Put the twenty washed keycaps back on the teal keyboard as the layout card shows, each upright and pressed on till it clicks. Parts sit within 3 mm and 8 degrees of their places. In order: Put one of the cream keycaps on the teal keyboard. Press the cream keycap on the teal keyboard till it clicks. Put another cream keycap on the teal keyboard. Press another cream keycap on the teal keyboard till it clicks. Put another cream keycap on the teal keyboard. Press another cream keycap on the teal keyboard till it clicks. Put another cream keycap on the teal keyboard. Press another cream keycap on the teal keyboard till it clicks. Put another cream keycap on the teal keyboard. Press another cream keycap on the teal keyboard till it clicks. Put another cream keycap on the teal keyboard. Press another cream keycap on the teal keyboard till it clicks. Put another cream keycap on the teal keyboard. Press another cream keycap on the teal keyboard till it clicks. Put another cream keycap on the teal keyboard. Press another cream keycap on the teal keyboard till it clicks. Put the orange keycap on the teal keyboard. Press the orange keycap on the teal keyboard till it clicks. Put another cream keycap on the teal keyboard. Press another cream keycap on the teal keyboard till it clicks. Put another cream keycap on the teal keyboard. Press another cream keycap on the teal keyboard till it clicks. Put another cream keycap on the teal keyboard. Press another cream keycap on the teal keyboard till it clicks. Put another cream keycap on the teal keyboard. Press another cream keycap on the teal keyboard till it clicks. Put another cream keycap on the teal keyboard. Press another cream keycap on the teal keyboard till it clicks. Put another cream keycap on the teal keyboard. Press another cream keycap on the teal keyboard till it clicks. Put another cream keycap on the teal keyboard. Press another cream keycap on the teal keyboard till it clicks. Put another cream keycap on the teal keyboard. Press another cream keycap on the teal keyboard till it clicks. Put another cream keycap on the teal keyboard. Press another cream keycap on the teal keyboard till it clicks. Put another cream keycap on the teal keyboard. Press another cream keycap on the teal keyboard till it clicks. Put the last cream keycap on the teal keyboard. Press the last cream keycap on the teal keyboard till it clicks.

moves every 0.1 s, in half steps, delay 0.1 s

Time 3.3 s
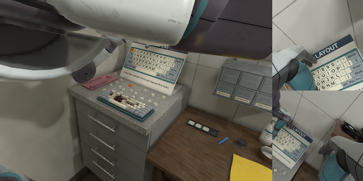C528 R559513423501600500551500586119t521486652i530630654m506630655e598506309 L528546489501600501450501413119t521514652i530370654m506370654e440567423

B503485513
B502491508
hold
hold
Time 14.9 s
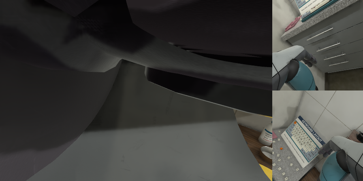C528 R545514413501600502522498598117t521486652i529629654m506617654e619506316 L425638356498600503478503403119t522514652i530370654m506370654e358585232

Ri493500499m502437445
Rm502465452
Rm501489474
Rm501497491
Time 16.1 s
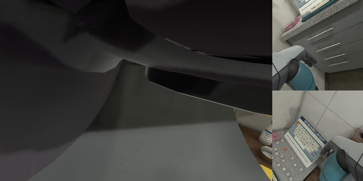C528 R540517413493600499521502598085t521486652i522629653m508554593e619507317 L425638356499600503478502403119t522514652i530370654m506370654e358585232

R450526498492500530500e496512502
R440528497489500533500e497514500
R433530493486502539500e496518502
R427528491484504545500e496522499
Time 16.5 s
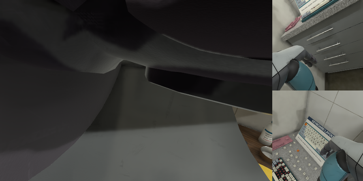C528 R527522412471595492519514597085t521486652i522629653m508554593e618510317 L425638356498600503478503403119t522514652i530370654m506370654e358585232

R423524490481508548500e496522499
R419518488477510552500e496524499
R416516489472512558500e496528499
R416508489468514562500e494530497
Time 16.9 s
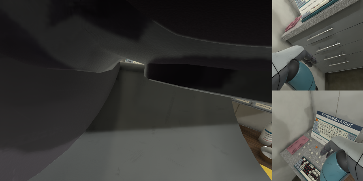C528 R508526410438576482516535592085t521486652i522629653m508554593e616516318 L425638356498600503478502403119t522514652i530370654m506370654e358585232

R419498491464518564500e494532497
R425490497457522566500e493532496
R431488502451526569500e491536495
R442480510444528571500e493536493
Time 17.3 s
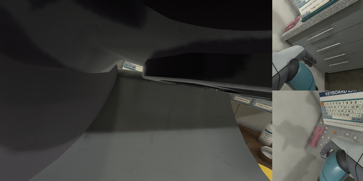C528 R489524408408532477504566575085t521486652i522629653m508554593e614522318 L425638356499600503478503403119t522514652i530370654m506370654e358585232

R456482522438530571500e491540495
R468482536433534571500e490540493
R482490546427536572500e490540491
R499502558421538572500e488542489
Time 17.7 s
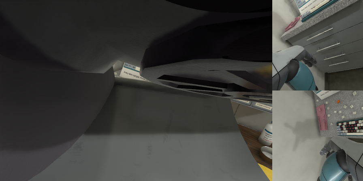C528 R479516416406467504471589534085t521486652i522629653m508554593e612530317 L425638356499600503478503403119t522514652i530370654m506370654e358585232

R512522567417538571500e488544489
R525540574414540571500e487544488
R538560577411542571500e487544485
R545570573417542568500e487540485
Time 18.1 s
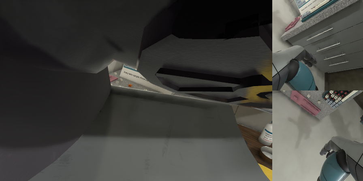C528 R484521432434444551435576498085t521486652i522629653m508554593e609539315 L425638356499600503478503403119t522514652i530370654m506370654e358585232

R548572560427544560500
R549564547437544551500
R548554533447542544500
R549552520454542536500
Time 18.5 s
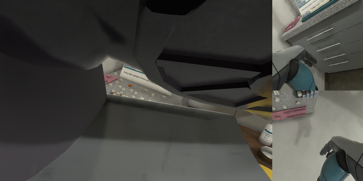C528 R496536446479463590407537494085t521486652i522629653m508554593e607546312 L425638356499600503478503403119t522514652i530370654m506370654e358585232

R547558510455542532500e494524486
R547568502453542531500e491528486
R541572494451540534500e490522493
R532568494448538539500e487514505
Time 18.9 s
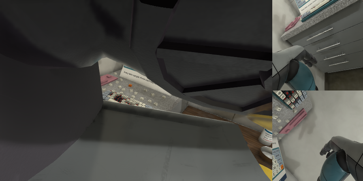C528 R508550448514496599402514514085t521486652i522629653m508554593e606550310 L425638356499600503478502403119t522514652i530370654m506370654e358585232

R520562496444538547500e484508521
R506550500443538554500e481502536
R490538502448538555500e480496546
R480526501452536553500e478490548
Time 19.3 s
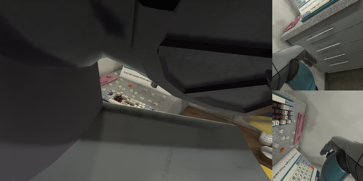C528 R512565447532543584409489540085t521486652i522629653m508554593e602551316 L425638356498600503478502403119t522514652i530370654m506370654e358585232

R474516496456532549500e480488546
R474512493460532544500e481486545
R473512489461532540500e481486542
R471504487464530537500e482484541
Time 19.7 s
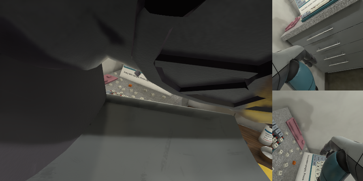C528 R507571445528578556430477567085t521486652i522629653m508554593e597549326 L425638356498600503478502403119t522514652i530370654m506370654e358585232

R471502484466528531500e483484536
R472504483467526527500e483488533
R474496484472524525500e485486532
R477498484473524521500e486486528
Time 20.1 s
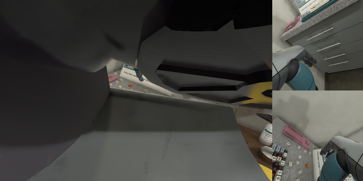C528 R500572441516594530451481585085t521486652i522629653m508554593e594546333 L425638356498600503478503403119t522514652i530370654m506370654e358585232

R478496483475522518500e486488528
R481492485478518515500e487486523
R482498487481516512500e490490520
R484492488485514511500e490488518
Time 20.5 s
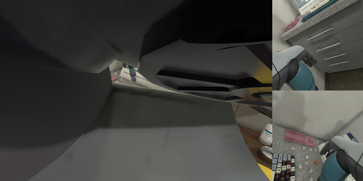C528 R495572436506599511467492594085t521486652i522629653m508554593e591543338 L425638356498600503478503403119t522514652i530370654m506370654e358585232

R487496488486512509500e492492515
R491494492489510506500e492492512
R494498495492508503500e493496510
R497496497496504502500
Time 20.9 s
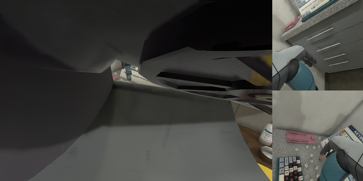C528 R492571434501600502476499597085t521486652i522629653m508554593e590542341 L425638356498600503478503403119t522514652i530370654m506370654e358585232

hold
R499498499
hold
hold
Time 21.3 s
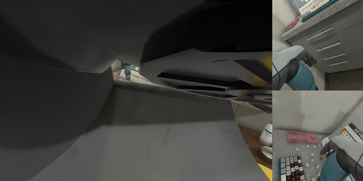C528 R492570433500600500477500597085t521486652i522629653m508554593e590542341 L425638356499600503478503403119t522514652i530370654m506370654e358585232

hold
hold
B504503497
B512509492
B523517487
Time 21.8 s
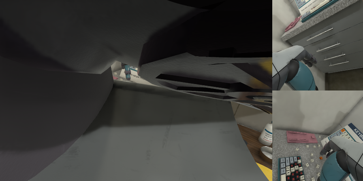C528 R493570434500600501478499598085t521486652i522629653m508554593e589542342 L425638358498600503477503403119t522514652i530370654m506370654e356585235

B532524482
B538528478
B541530475
B542530475
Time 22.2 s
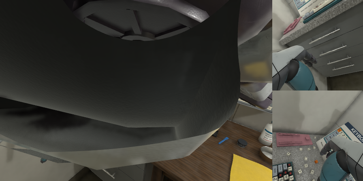C528 R494570451500600500484500599085t521486652i522629653m508554593e585542351 L422638379499600503471503404119t522514652i530370654m506370654e346585260

B539528477
B533525480
B526519484
B517512490
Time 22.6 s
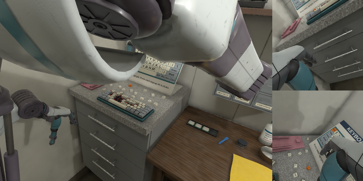C528 R498571466500600500490500600085t521486652i522629653m508554593e583542360 L422638399499600503465502406119t522514652i530370654m506370654e338585284

B506505496
hold
hold
hold
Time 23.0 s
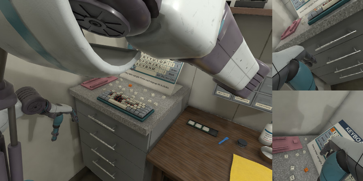C528 R499570466500600500491500600085t521486652i522629653m508554593e582542361 L422638399499600503464503407119t522514652i530370654m506370654e337585287

hold
hold
hold
hold
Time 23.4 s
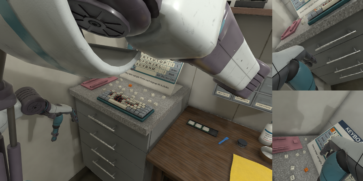C528 R499571467500600500491500600085t521486652i522629653m508554593e582542361 L422638400499600503464502407119t522514652i530370654m506370654e337585287

hold
hold
hold
hold
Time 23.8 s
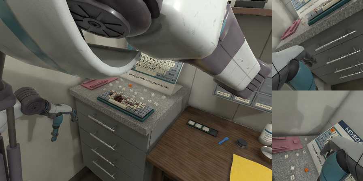C528 R499570467500600500491500600085t521486652i522629653m508554593e582542361 L422638400499600503464503407119t522514652i530370654m506370654e337585287

hold
hold
hold
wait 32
R503506500500502500500t500502500i500491502
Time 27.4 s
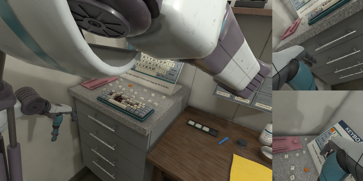C528 R499570467500600500491500600085t521486652i522629653m508554593e582542361 L422638400499600503464503407119t522514652i530370654m506370654e337585287

R507512501500504500500t500505501i500488502
R513516501500508500500t500508501i500486501
R516520501500510500500t500509501i500488500
R516522501500510500500t500510500i500489500
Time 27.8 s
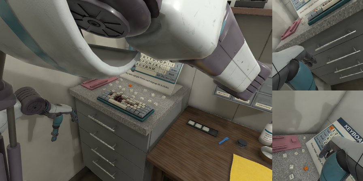C528 R501574467500600500496500600069t522494653i522614654m508554593e582543360 L422638400499600503464503407119t522514652i530370654m506370654e337585287

R516522501500508500500t500511500i500490499
R514520502500508500500t500511500i500490493
R514522502500510500500t499511500i501490487
R516522501501510499500t500510497i502490484
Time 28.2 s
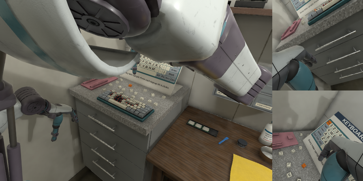C528 R504578467500600500503500600049t522507653i522599648m508554593e582546358 L422638400499600503464503407119t522514652i530370654m506370654e337585287

R517522502501510499500t501511490i503491488
R516522501500510500500t502511483i502491493
R516522501500510500500t502509483i501490498
R516522501500510500500t501508489i501490499
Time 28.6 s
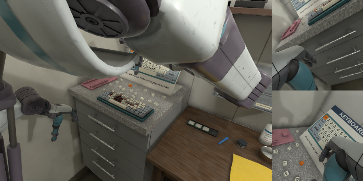C528 R508583468500600500511500599028t524522638i525587635m508554593e582548356 L422638400499600503464503407119t522514652i530370654m506370654e337585287

R514522502500510500500t501509496i501495500
R514522502501508499500t500510499i500496500
R514522502501508499500
R516522501500510500500t500503500i500498500e501502496
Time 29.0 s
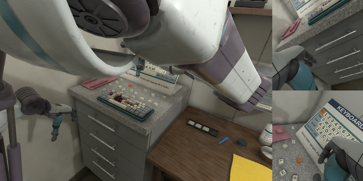C528 R511588468500600501518499598014t524533634i526581635m508554593e582550354 L422638400499600503464503407119t522514652i530370654m506370654e337585287

R516522501500510500500t500501500
R517520502500510500500t500502500
R516524501499510499500t500504500i500499500
R514522502500510500500t500502499i500497499m500500499
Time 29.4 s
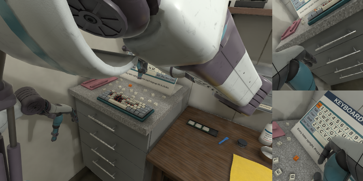C528 R515594468500600500526500597011t524536634i526580635m508554593e582552353 L422638400499600503464503407119t522514652i530370654m506370654e337585287

R513522501500508500500i500499500m501500500
R516522501501508499500i500499499
R516522501501510499500t500503499i500497499m500500498
R516522501500510500500t500501500i500501500m500501500
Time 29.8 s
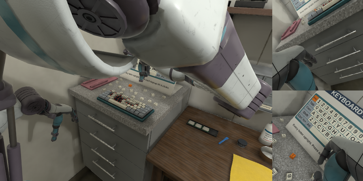C528 R518598468500600501532499595009t524537633i526578635m509554593e581554351 L422638400499600503464503407119t522514652i530370654m506370654e337585287

R514520502500510500500t500501501
R514522502500510500500m500500501
R514522502500508500500
R514520502501508499500
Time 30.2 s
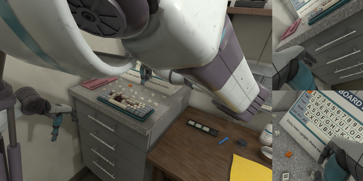C528 R521603469500600500538500592009t524537634i526579635m509554593e580556350 L422638400499600503464503407119t522514652i530370654m506370654e337585287

R513516501501508499500
R508512500500506500500
R506506500
R503504500
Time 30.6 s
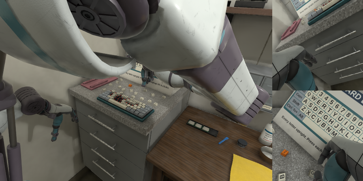C528 R523605469500600501542499591009t524537634i526579635m509554593e580557349 L422638400499600503464503407119t522514652i530370654m506370654e337585287

R501502501
hold
hold
R500534500e497506497
R500564500t500502499i500499500e493516493
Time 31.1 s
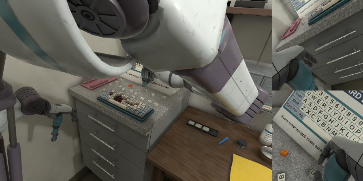C528 R524606469500600501542499591009t524537634i526579635m509554593e579558349 L422638400499600503464503407119t522514652i530370654m506370654e337585287

R501558499499498499500t500506499i500495500
R501526501t500505500
R501506501i501495500
Rt500497500i500500501
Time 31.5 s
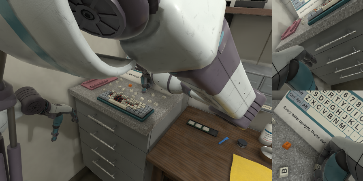C528 R524616469501600500541499591003t524542633i526576635m509554593e578560348 L422638400499600503464503407119t522514652i530370654m506370654e337585287

Rt500498500i500499500m500500499
Rm500500498
Rt500501500
Ri500499500
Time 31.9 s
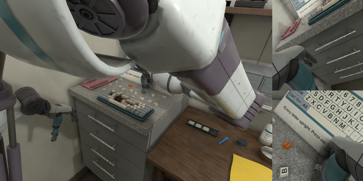C528 R524616469501600500541499591004t524540633i527575635m509554591e578560348 L422638400499600503464503407119t522514652i530370654m506370654e337585287

Rm500500499
hold
R499498499
R500480500
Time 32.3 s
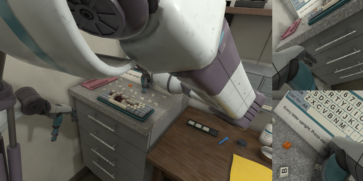C528 R524616469501600500541499591004t524540633i527575635m509554590e578560348 L422638400499600503464503407119t522514652i530370654m506370654e337585287

R497460497
R480444477500506500500
R459446450500510500500
R437466421500514500500e495512490
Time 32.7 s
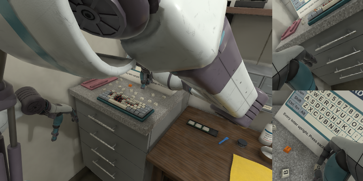C528 R519605464500600501545499589004t524540633i527575635m509554590e579559348 L422638400499600503464503407119t522514652i530370654m506370654e337585287

R420488401499516499500e484526488
R411500393499518499500e471540490
R411502395497520500500e462546495
R419502405496518499500e459544501
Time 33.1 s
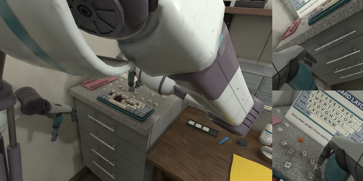C528 R501604442500600502557499582004t524540633i527575635m509554590e574567345 L422638400499600503464502407119t522514652i530370654m506370654e337585287

R431500418497514497500e459538503
R449506440499510499500e466532502
R465512461497508500500e476524500
R483510480
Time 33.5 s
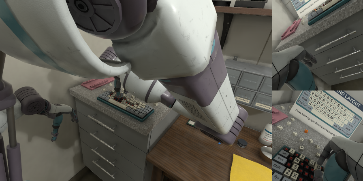C528 R490605428500600502564499577004t524540633i527575635m509554590e568574344 L422638400499600503464502407119t522514652i530370654m506370654e337585287

hold
hold
hold
R500504497499502499500
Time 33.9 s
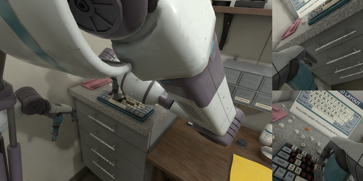C528 R489605427500600501564499577004t524540633i527575635m509554590e567574344 L422638400499600503464503407119t522514652i530370654m506370654e337585287

R498510496500504500500
R498514496500504500500
R500512497t500499500i500501500
R500508500
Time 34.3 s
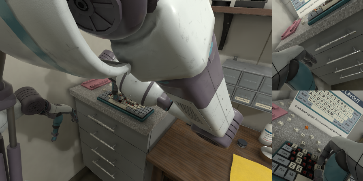C528 R489608427501600500566499575004t524540633i527575635m509554590e566575344 L422638400499600503464503407119t522514652i530370654m506370654e337585287

R500506500t500498500i500502500
R500504500
Rt500497500i499504500m500500501
Rt500498500m500500502
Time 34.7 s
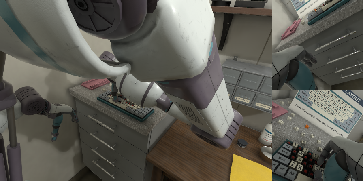C528 R489609427501600500566499575007t524538633i526577635m509554590e566576343 L422638400499600503464503407119t522514652i530370654m506370654e337585287

Rt500499500
Rm500500502
hold
R500498500499500501500
R495492493495500506500
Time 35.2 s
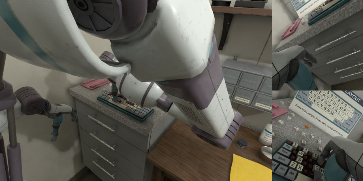C528 R489608427500600500566500575009t524537633i526580636m509554593e566576343 L422638400499600503464503407119t522514652i530370654m506370654e337585287

R488486486489500509500
R486490482486500512500
R486498482486500512500
R491506489
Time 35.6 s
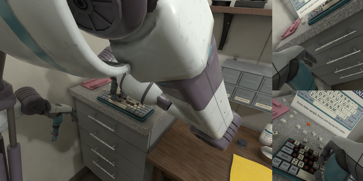C528 R486607423492599491565512575009t524537633i526580636m509554593e565577342 L422638400499600503464503407119t522514652i530370654m506370654e337585287

R497510497
R500514500
R499518499
R499516499
